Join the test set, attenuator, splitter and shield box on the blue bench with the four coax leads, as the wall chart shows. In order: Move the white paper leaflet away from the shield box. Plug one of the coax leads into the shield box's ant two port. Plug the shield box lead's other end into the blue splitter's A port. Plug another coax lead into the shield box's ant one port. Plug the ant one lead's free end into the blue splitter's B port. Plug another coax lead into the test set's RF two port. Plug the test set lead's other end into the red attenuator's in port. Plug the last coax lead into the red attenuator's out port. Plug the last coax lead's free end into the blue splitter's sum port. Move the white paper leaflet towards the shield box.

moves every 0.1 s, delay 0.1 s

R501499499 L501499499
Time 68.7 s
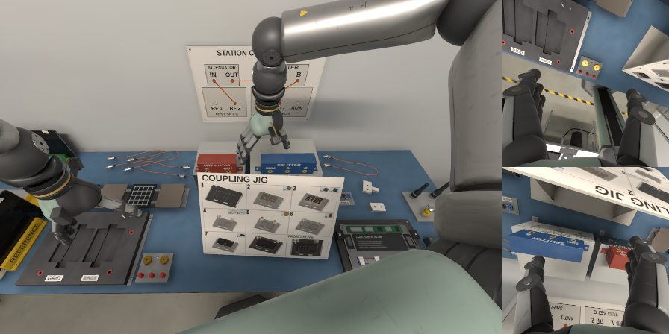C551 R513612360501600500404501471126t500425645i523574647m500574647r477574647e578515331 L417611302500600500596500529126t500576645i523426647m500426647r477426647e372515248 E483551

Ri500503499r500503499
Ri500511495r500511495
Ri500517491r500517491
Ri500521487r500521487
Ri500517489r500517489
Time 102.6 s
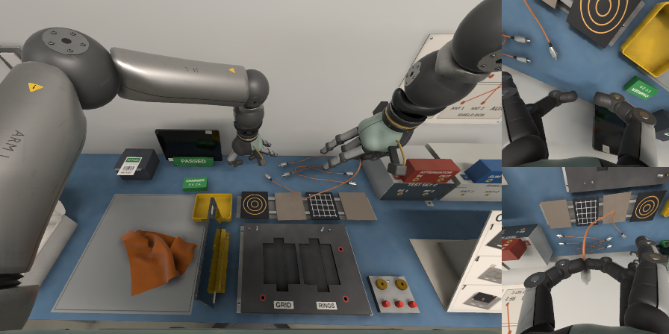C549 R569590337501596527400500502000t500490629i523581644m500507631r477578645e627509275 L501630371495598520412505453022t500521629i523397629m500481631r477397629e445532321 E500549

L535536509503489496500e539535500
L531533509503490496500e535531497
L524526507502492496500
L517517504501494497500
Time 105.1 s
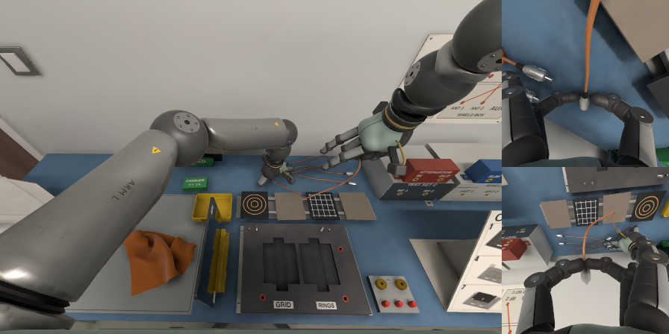C549 R568590337501596527400500502000t500490629i523581644m500507631r477578645e627509275 L522662377497597523426514435015t500517627i523401633m500484630r477401633e471559319 E500549

Lt500500502i500496496m500502500r500496496
Lt500496502m500505500
hold
Lm500505500
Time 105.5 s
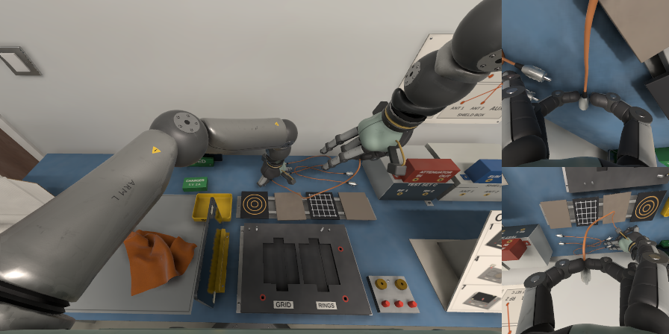C549 R568590337501596527400500502000t500490629i523581644m500507631r477578645e627509275 L522662377497597523426513435011t500515628i523402633m500486631r477402633e471559319 E500549

Lt500502501m500501500
Lt500495497i500497497m500513493r500497497
Lt500487491i500499500m500524482r500499500
Lt500481486i500503502m500530474r500503502
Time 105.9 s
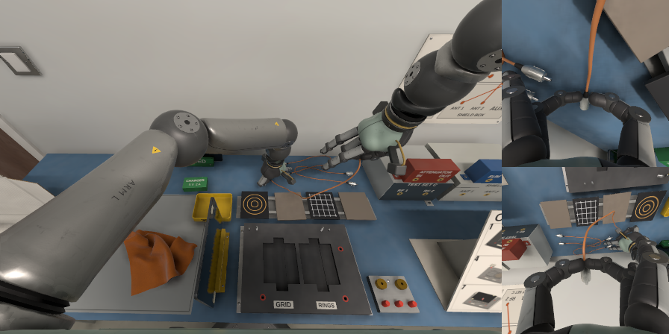C549 R568590337501596527400500502000t500490629i523581644m500507631r477578645e627509275 L522662377497597523426513435007t500514627i523403634m500489630r477403634e471559319 E500549

Li500505504m500528477r500505504
Lt500480487i500506505m500528477r500506505
Lt500484491i500507505m500523483r500507505
Lt500483490i500505503m500525481r500507505
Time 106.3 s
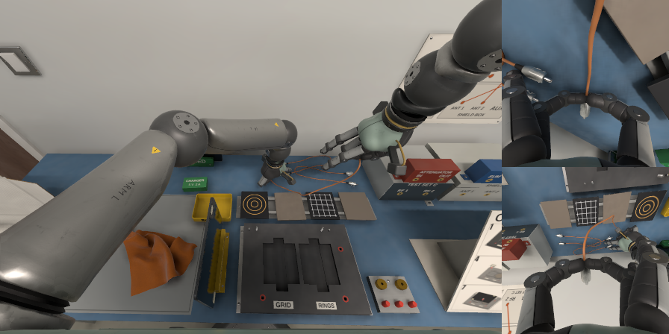C549 R568590337501596527400500502000t500490629i523581644m500507631r477578645e627509275 L522662377498597524426514435000t500510626i523407637m500493627r477404635e471559319 E500549

Lt500485491m500524482
Lt500484490i500503502m500525481r500506504
L498500498499500500500t500483489i500505503m500526479
L498497498
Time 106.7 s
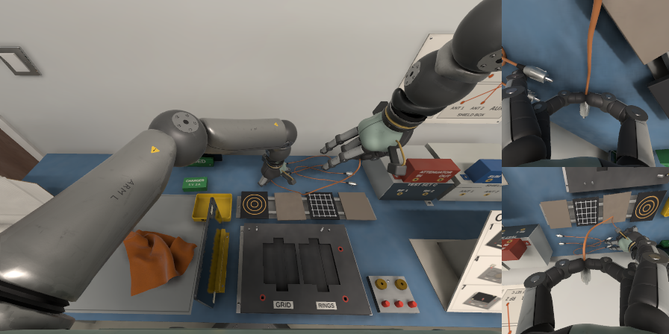C549 R568590337501596527400500502000t500490629i523581644m500507631r477578645e627509275 L522662377498597524426515435000t500509627i523411640m500493629r477406636e470559319 E500549

L497481498t500482487i500503502m500528477r500507504
L497463498i500503501m500528476r500507504
L498448499500502501500t500483487i500502501m500528477r500507504e494466502
L499442498500504501500t500485490i500503501m500524482r500507504e495462500
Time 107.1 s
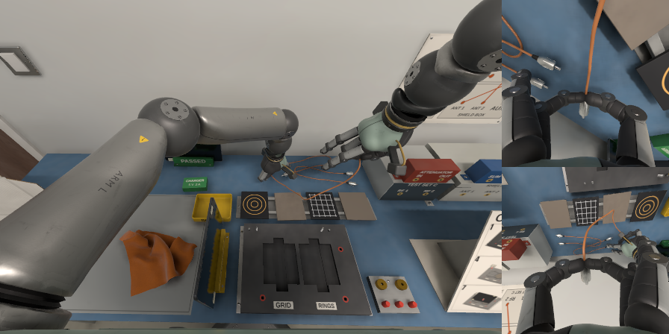C549 R568590337501596527400500502000t500490629i523581644m500507631r477578645e627509275 L522652377498597523425514435000t500509627i523416642m500493629r477413640e468554320 E500549

L499440498500506502500t500488493i500506503m500520487r500507504e496461497
R499499499 L497441498499509502500m500520486r500507503e496464496
L491443495499511502500t500486490m500523482r500504502e489464496
R496498501 L483445492500513503500m500523482e481462495
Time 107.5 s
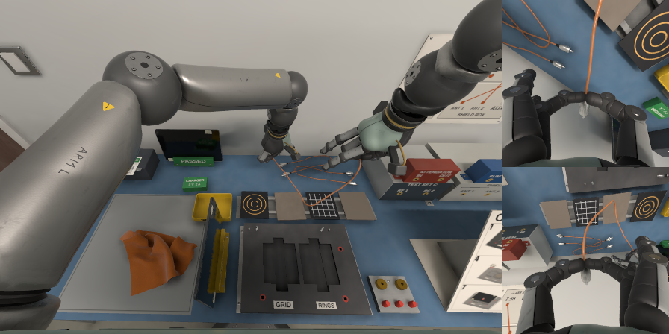C549 R568589337501596527400500502000t500490629i523581644m500507631r477578645e627509275 L521626376498597524418512444000t500509628i523421645m500493630r477421645e464536320 E500549

R484495510 L473451487500514503500t500488492i500499499m500520486r500499499e470463494
R471491521 L464456483500515503500t500490494i500495497m500517489r500495498e461463492
R462490528 L457462480500516503500t500492496i500492496m500513492r500492496e458461487
R461490529499500500500 L453467478500516504500t500494497i500491495m500510494r500491495e456465484
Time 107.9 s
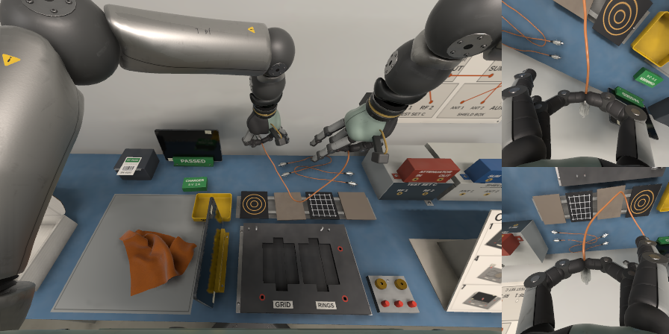C549 R558587345501596526400500502000t500490629i523581644m500507631r477578645e617504284 L507604370500597525406508466000t500509629i523418643m500493630r477417643e445514315 E500549

R468491524 L453469477500516504500t500495497i500492495m500510495r500492495e454472483
R476493517 L455470477500515504500e454477481
R488496508i500499500 L458472478500514503500t500493496i500495497m500511493r500495497e457481479
L461474480500513503500m500512492
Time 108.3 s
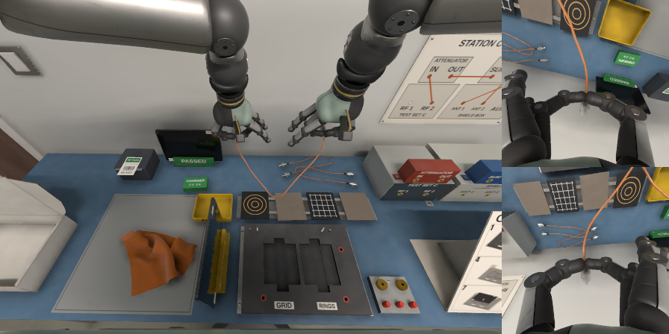C549 R548585353501597525400500502000t500490629i523580644m500507631r477578645e607501291 L488591360500597526401503489000t500510629i523410638m500493631r477410638e425503306 E500549

Ri500499500 L468479484499511503500
Ri500498501 L477484488499508502500t500492495m500514491
R500500500 L487491494500504501500t500491494i500501501r500501501
Li500503502m500515490r500503502
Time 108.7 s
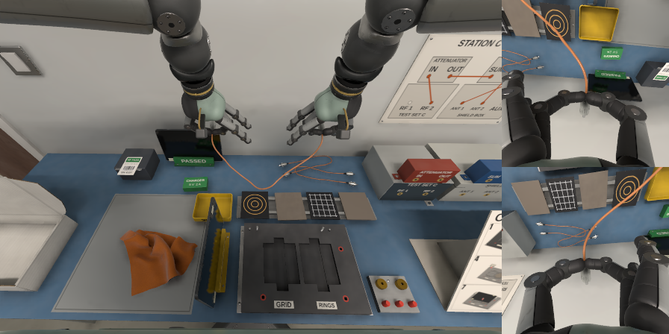C549 R548584353501597526400500502000t500490629i523579645m500507631r477578645e607501291 L478584356501597526400501501000t500510629i523408637m500493631r477408637e415500300 E500549

Lt500490494i500505503m500516490r500504503
Lt500490493i500506504m500516489r500504503
Li500507504r500505503
Li500506504m500517488r500502501
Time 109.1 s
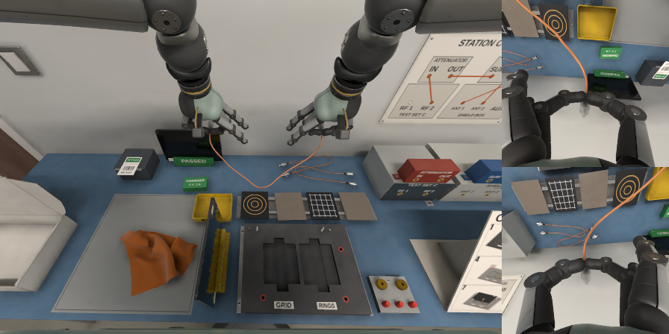C549 R548585353501597526400500502000t500490629i523578645m500507631r477578645e606501291 L477584356501597526400500501000t500509629i523413640m500493631r477411640e414500299 E500549

hold
Li500503502r500502501
Li500501500r500504502 B500499500
B500496500
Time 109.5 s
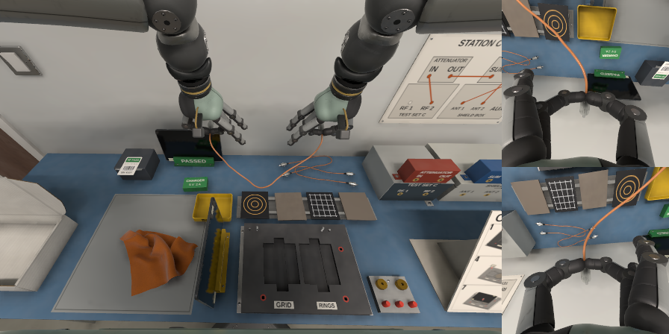C549 R548585353501597526400500502000t500490629i523578645m500507631r477578645e607501291 L477584356501597526400501501000t500509629i523418644m500493631r477415642e414500299 E500549

B500491500
L501499498i500502501r500503501 B500485500
B500479500
Li500503501r500503501 B500474499
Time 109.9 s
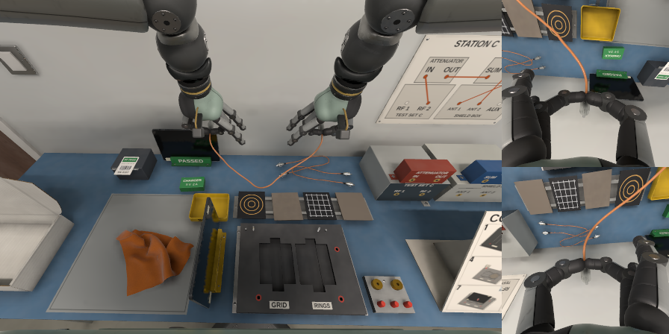C549 R548584353501597526400501502000t500490629i523578645m500507631r477578645e607501291 L477584355501597526400501501000t500509629i523419644m500493631r477419644e415500299 E500549

Lr500503501 B500469499
B500464500
Li500501500r500502501 B499459500
B499455499
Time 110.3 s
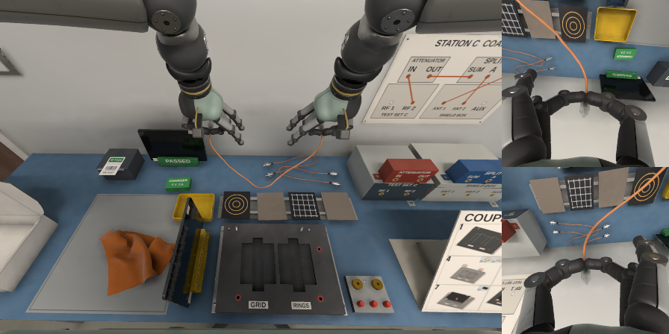C549 R548584353501597526400500502000t500490629i523578645m500507631r477578645e605501291 L477584355501597526400501501000t500509629i523421645m500493631r477422645e412500299 E500549

B500451499
B500447499
B500443500
B500440500
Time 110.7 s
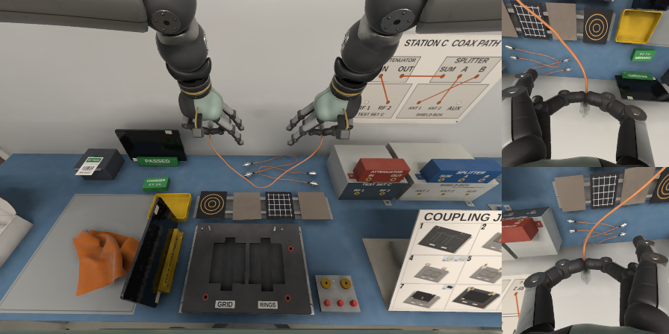C549 R548584353501597526400500502000t500490629i523578645m500507631r477578645e604501291 L477584355501597526400501501000t500509629i523422645m500493631r477422645e411500299 E500549

B499438499
B499434499
B499432499
B500431499
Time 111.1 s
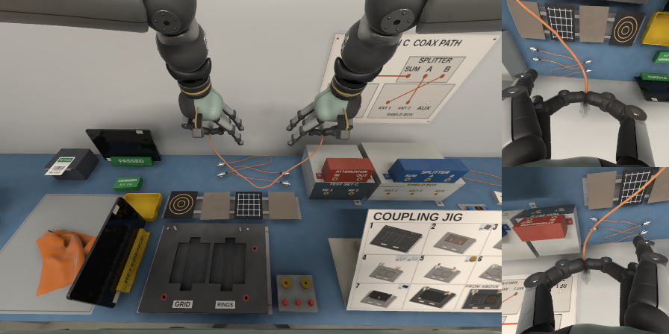C549 R548584353501597526400500502000t500490629i523578645m500507631r477578645e603501291 L477584355501597526400501501000t500509629i523422645m500493631r477422645e411500300 E500549

B500428499
B500429499
B499428499
B499428499
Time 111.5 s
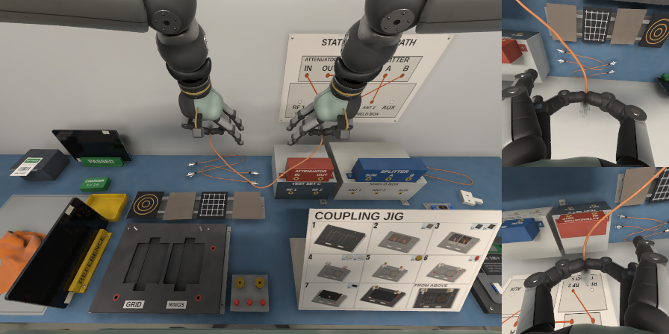C549 R548585353501597526400500502000t500490629i523578645m500507631r477578645e602501291 L477584355501597526400500501000t500509629i523422645m500493631r477422645e410500299 E500549

B500428499
B500429499
B500429499
B499431500
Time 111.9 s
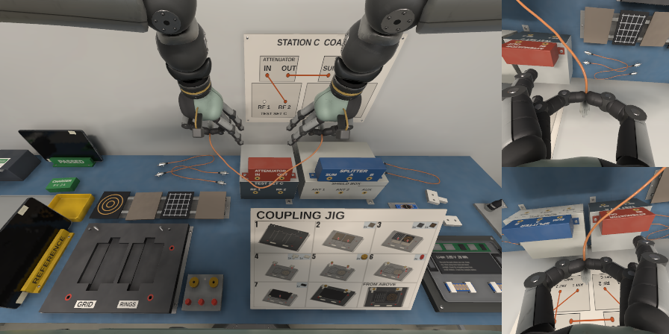C549 R548585353501597526400500502000t500490629i523578645m500507631r477578645e603501291 L477584356501597526400501501000t500509629i523422645m500493631r477422645e410500300 E500549

B499433499
B500435499
B500438499
B500441500
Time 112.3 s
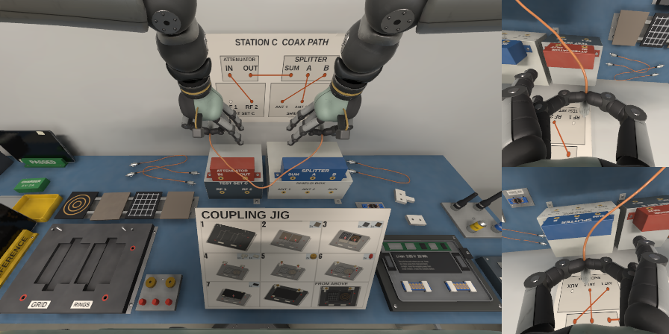C549 R548585353501597526400500502000t500490629i523578645m500507631r477578645e603501291 L477584355501597526400500501000t500509629i523422645m500493631r477422645e410500300 E500549

B499445500
B499450499
B500453499
B500457499
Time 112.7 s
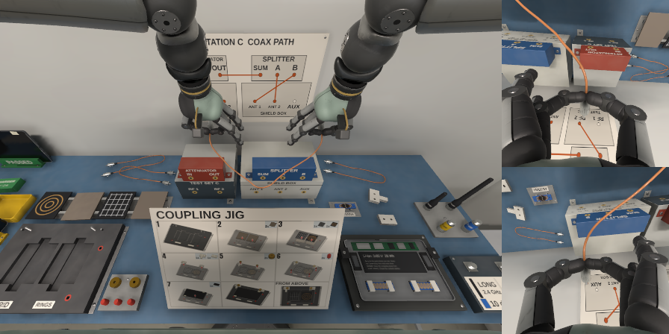C549 R548585353500597526400500502000t500490629i523578645m500507631r477578645e603501291 L477584355501597526400500501000t500509629i523422645m500493631r477422645e411500299 E500549

B500461500
B500467500
B500472500
B500477500
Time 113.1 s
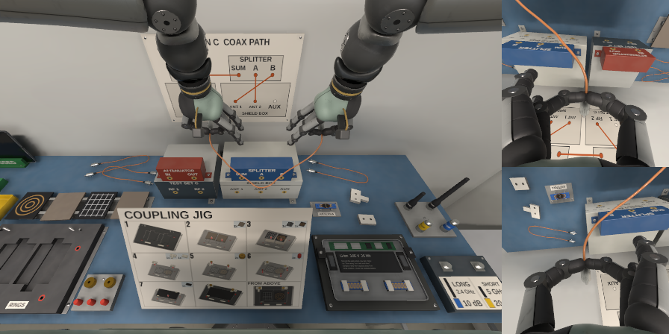C549 R548585353500597526400500502000t500490629i523578645m500507631r477578645e604501291 L477584355501597526400500501000t500509629i523422645m500493631r477422645e411500299 E500549

B500482500
B500488500
B500493499
hold
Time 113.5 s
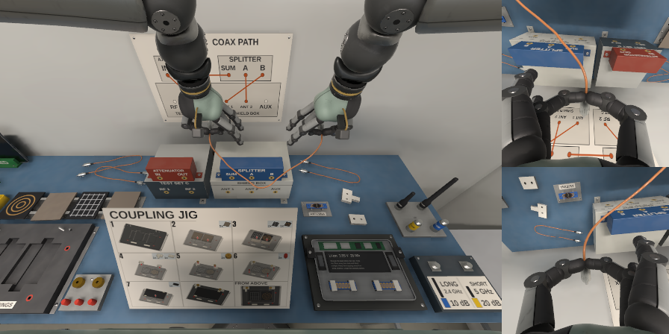C549 R548585353500597526400500502000t500490629i523578645m500507631r477578645e605501291 L477584355501597526400500501000t500509629i523422645m500493631r477422645e413500299 E500549

hold
hold
R483509493499500500500 L484506494499500500500
R468520488498499500500 L470512489498500500500
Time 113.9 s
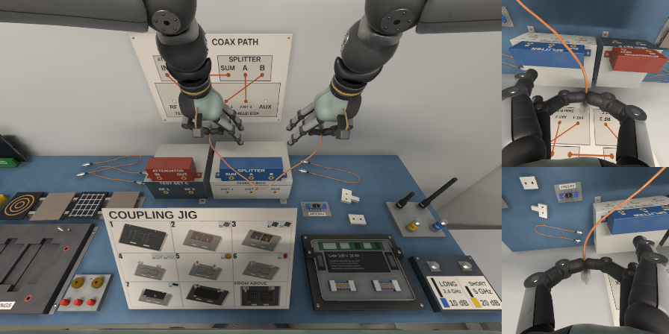C549 R548585353501597526400500502000t500490629i523578645m500507631r477578645e607501291 L477584355501597526400500501000t500509629i523422645m500493631r477422645e414500299 E500549

R457526485497499500500 L459516487498499500500
R451528484497499500500e464506526 L453518486497499500500
R450530483497499500500e460507526 L452520485497500500500
R452530483497499500500t500512492m500481487e459511525 L454519485497500500500
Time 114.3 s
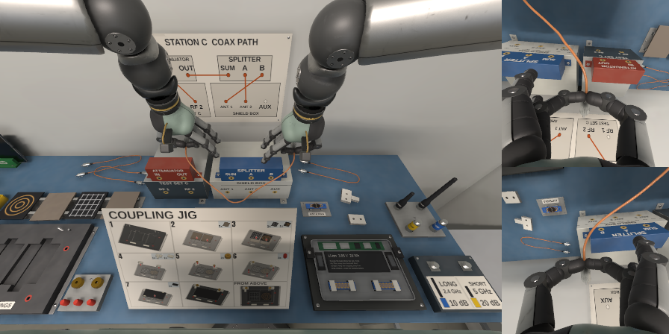C549 R529597347501598521400501500000t500490629i523578645m500507631r477578645e595503300 L459592350500598522400500500000t500509629i523422645m500493631r477422645e400505295 E500549

R455534483496498500500m500482487e459515524 L458517486
R459537485497498501500t500511493m500483488 L464514488498499500500
R467543488497499501500 L471512490e481510486
R474549490497499501500 L478509492498500501500
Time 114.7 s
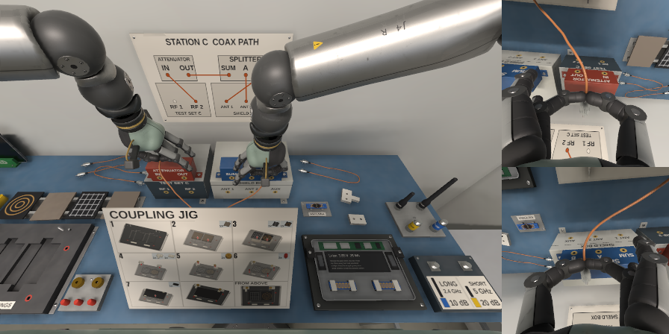C549 R509615340500599516400501498000t500490629i523578645m500507631r477578645e574512313 L440600344501598518400501500000t500509629i523422645m500493631r477422645e384513285 E500549

R484553494498499500500t500512492m500481487 L489504495
R492556496498499500500t500514490m500478483e481536516
R498554498498499501500t500516488m500476480e488536513 L501499499
R501549499t500518486m500473477e491533510
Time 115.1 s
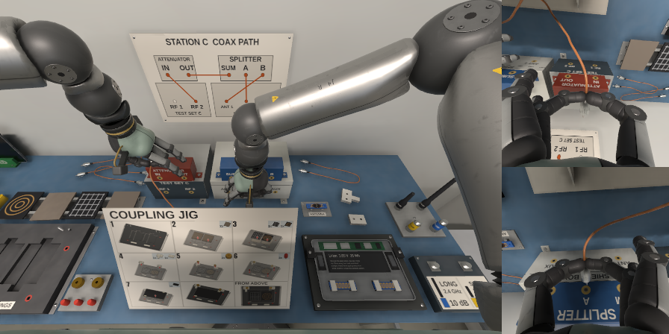C549 R503636338500599512400501497000t500491629i523578645m500507631r477578645e566523319 L436602343500598517400500500000t500509629i523422645m500493631r477422645e382514284 E500549

R502541499499500500500t500519485m500471474
R501531499499500500500t500521483m500469471
R501516499t500520484i500499500m500470473
Rt500517487i500497501m500473478r500497501
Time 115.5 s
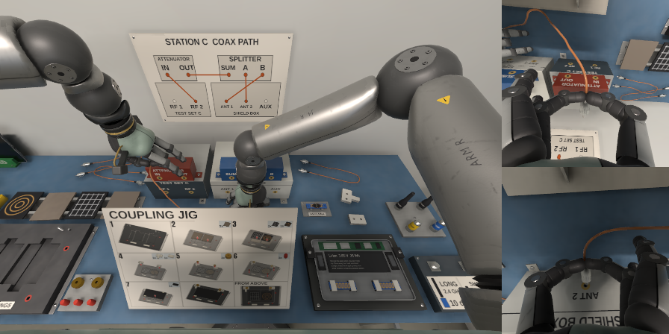C549 R503653338500599510400501497000t500491629i523577645m500507631r477578645e563536322 L436602343500598517400500500000t500509629i523422645m500493631r477422645e382514284 E500549

Rt500514490i500496502m500477483r500495502
R501499499t500510493i500496501m500482488
Ri500499500r500499500
Ri500502499r500502499
L502499499
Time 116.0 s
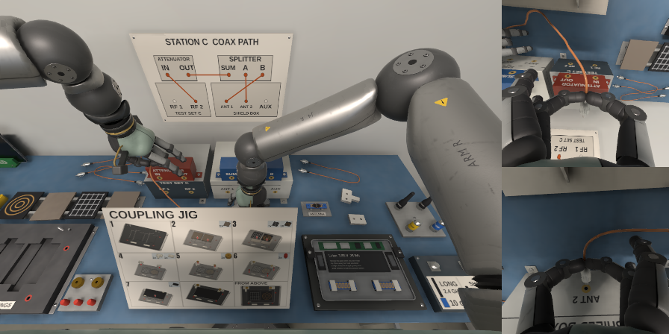C549 R504653338500599510400500497000t500491629i523574646m500507631r477574646e563536322 L436602343500598517400500500000t500509629i523422645m500493631r477422645e382514284 E500549

R502499500 L503499499
hold
Ri500502499r500502499
hold
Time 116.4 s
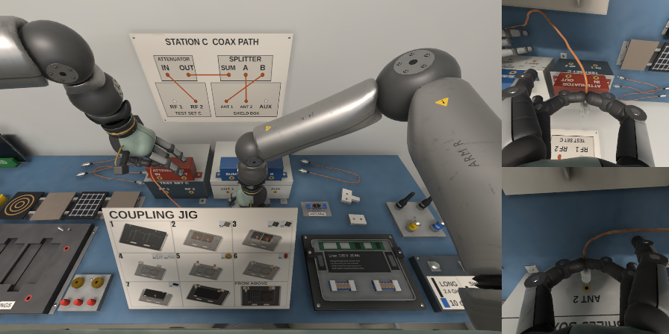C549 R504653338500599510400500497000t500491629i523577646m500507631r477576646e563536322 L437602343500598517400500500000t500509629i523422645m500493631r477422645e382514284 E500549

hold
R501500503499499500500
R502500507497499500500
R502500509497500500500
R502500510498500500500
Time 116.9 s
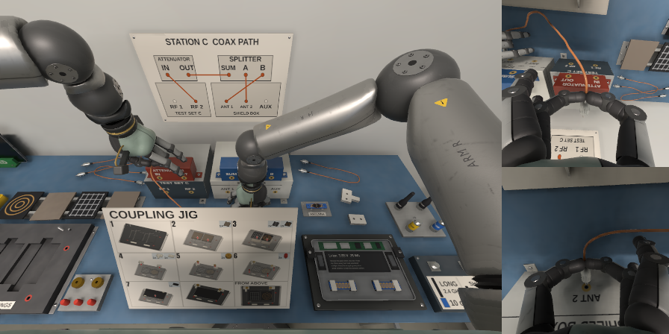C549 R504653340500600508400500496000t500491629i523578645m500507631r477577645e563537322 L437602343500598517400500500000t500509629i523422645m500493631r477422645e382514284 E500549

R501500508
R501499506
R501499503
R501498502500500500500t500512492m500481487
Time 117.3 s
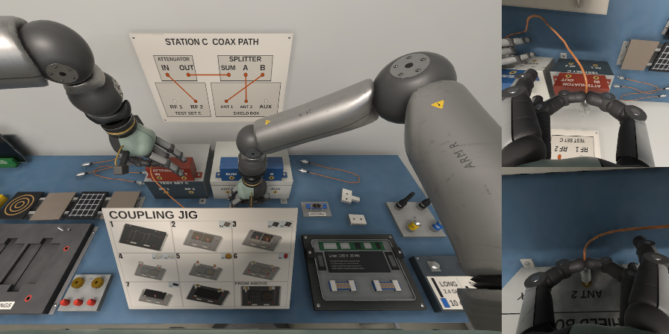C549 R504654343500600506400500495000t500491629i523578645m500507631r477577645e563538322 L437602343500598517400500500000t500509629i523422645m500493631r477422645e382514284 E500549

Rt500514490m500478483
R501499502t500516488m500475480 L501499500
R501498502t500519485m500471475
R501496503502500501500t500520483m500469471
